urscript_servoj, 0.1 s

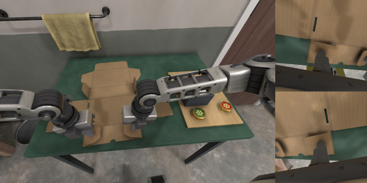R joints 70 30 -98 116 67 -70 88, 322 -24 23, 0 21 -98, 2 -98 -21, 0. L joints 87 50 -119 124 -108 54 -102, 321 144 23, 0 -21 -98, 1 -98 21, 0. Torso joints 397. Base. Head -8 50. Camera 116 -11 485, 64 -9 -76, -14 -99 0
servoj([1.2189, 0.5149, -1.7126, 2.0213, 1.1607, -1.2202, 1.5395]) # right
rq_move(255) # right
servoj([1.5188, 0.8730, -2.0716, 2.1707, -1.8790, 0.9502, -1.7716]) # left
rq_move(255) # left
set_torso([0.397])
set_base([0.000, 0.000, 0.0000])
set_head([-0.1406, 0.8709])

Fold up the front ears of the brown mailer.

servoj([1.2613, 0.5065, -1.7051, 2.0412, 1.2002, -1.2729, 1.5592]) # right
rq_move(254) # right
servoj([1.5620, 0.8712, -2.0626, 2.2008, -1.8534, 1.0129, -1.7510]) # left
set_base([0.000, 0.000, -0.0003])
